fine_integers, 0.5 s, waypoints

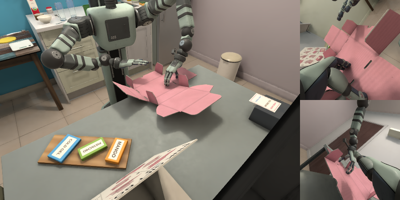R 353 16 859, 38 52 -76, 48 59 64, 24, tips 46 87 63, 22 118 84, 4 129 85, -15 122 82. L 492 152 833, 9 0 -100, -24 97 -2, 81, tips 14 9 102, 17 -83 106, 3 -90 105, -10 -90 102. Base. Camera 1153 -326 1379, -68 35 -65, 47 88 -3
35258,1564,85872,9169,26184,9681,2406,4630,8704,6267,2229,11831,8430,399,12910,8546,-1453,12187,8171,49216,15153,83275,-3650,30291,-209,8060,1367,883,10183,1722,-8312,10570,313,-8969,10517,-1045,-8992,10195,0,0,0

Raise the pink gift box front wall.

35359,1611,85811,9011,26294,9571,5121,5671,3081,9620,1863,9604,10117,299,10759,10096,-1253,10833,9334,48827,15542,81540,-3751,30472,262,6733,1637,666,10251,1860,-7419,10737,308,-9003,10542,-1024,-9062,10183,-5,19,-1
